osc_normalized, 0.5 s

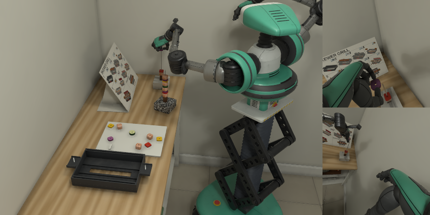R 330 -238 476, 0 0 -100, 100 0 0, 96, tips 15 -12 123, 21 106 124, 4 106 125, -13 107 122, -28 104 102. L 689 72 269, 24 -28 -93, -77 -64 0, 13, tips 17 -27 107, 17 -67 108, 6 -45 63, -10 -43 56, -22 -42 51. Base. Camera -817 1378 1182, 63 -54 -56, -66 -75 -1

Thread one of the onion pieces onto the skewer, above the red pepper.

[0.000, 0.000, 0.000, 0.000, 0.000, 0.000, -1.00, 0.000, 0.000, 0.000, 0.000, 0.000, 0.000, 0.000, 0.000, 0.000, 0.000, 0.000, 0.000, 0.000, 0.000, 0.000, 0.061, -0.080, -0.092, -0.036, 0.039, -0.001, 1.00, 0.000, 0.000, 0.000, 0.000, 0.000, 0.000, 0.000, 0.000, 0.000, 0.000, 0.000, 0.000, 0.000, 0.000, 0.000, 0.000, 0.000, 0.000]
